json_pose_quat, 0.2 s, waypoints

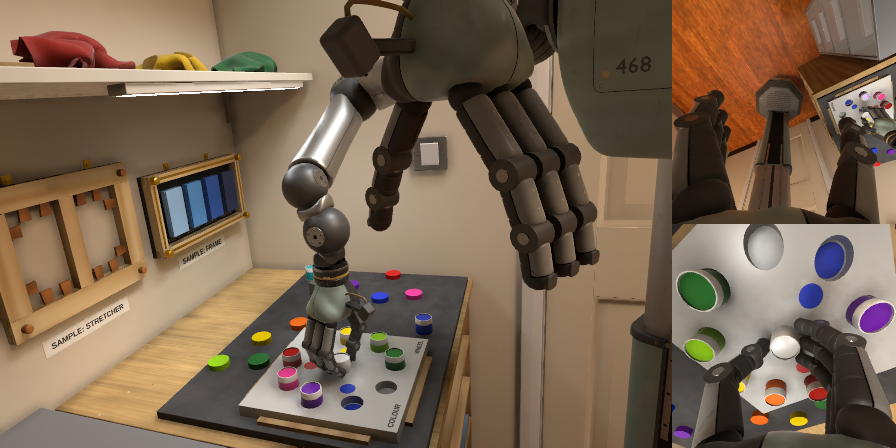R 321 -418 917, 0 1 -100, 100 10 0, 31, tips 0 -24 145, 23 20 146, 0 25 147, -23 20 146. L 485 -24 1264, 0 0 -100, 0 -100 0, 126, tips 0 76 145, 23 -74 147, 0 -74 147, -23 -74 147. Base. Camera 724 174 1357, -56 -79 -27, -80 60 -9
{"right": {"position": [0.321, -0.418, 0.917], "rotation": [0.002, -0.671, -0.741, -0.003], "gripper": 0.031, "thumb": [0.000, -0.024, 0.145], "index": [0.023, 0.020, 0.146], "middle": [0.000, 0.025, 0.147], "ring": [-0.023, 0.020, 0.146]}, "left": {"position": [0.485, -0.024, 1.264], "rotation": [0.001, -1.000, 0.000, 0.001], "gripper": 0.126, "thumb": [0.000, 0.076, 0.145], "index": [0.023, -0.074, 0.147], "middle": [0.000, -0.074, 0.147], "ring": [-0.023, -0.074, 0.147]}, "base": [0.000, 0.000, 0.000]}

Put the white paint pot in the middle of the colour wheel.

{"right": {"position": [0.322, -0.418, 0.918], "gripper": 0.035, "thumb": [0.000, -0.027, 0.145], "index": [0.023, 0.023, 0.146], "middle": [0.000, 0.027, 0.147], "ring": [-0.023, 0.023, 0.146]}}
